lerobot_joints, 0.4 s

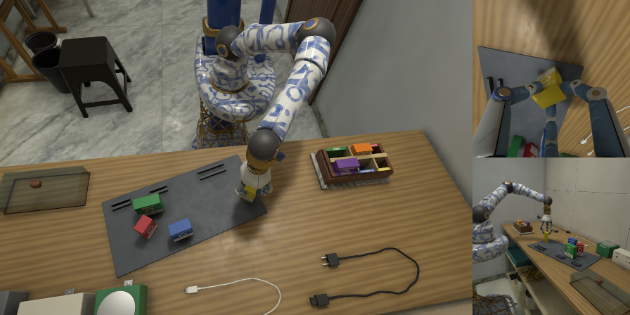R joints 134 -58 108 98 58 71 -37, 543 9 871, 0 0 -100, 100 -5 0, 36, tips 0 -25 146, 22 13 146, -24 14 146. Torso joints 482. Base. Camera 842 -129 1610, -49 12 -87, 14 99 6
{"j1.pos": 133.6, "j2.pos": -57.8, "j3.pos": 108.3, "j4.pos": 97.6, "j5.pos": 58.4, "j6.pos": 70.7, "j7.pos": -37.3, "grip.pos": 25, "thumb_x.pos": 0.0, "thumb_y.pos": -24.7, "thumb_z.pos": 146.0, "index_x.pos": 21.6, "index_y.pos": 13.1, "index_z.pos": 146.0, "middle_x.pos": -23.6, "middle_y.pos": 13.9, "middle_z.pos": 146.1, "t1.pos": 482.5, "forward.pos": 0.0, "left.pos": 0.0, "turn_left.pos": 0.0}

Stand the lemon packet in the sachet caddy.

{"j1.pos": 133.1, "j2.pos": -56.3, "j3.pos": 106.7, "j4.pos": 96.7, "j5.pos": 56.7, "j6.pos": 72.5, "j7.pos": -36.4, "grip.pos": 14, "thumb_x.pos": 0.0, "thumb_y.pos": -21.0, "thumb_z.pos": 145.0, "index_x.pos": 17.3, "index_y.pos": 10.2, "index_z.pos": 145.0, "middle_x.pos": -19.5, "middle_y.pos": 11.0, "middle_z.pos": 144.9, "t1.pos": 482.5, "forward.pos": 0.0, "left.pos": -0.1, "turn_left.pos": 0.0}
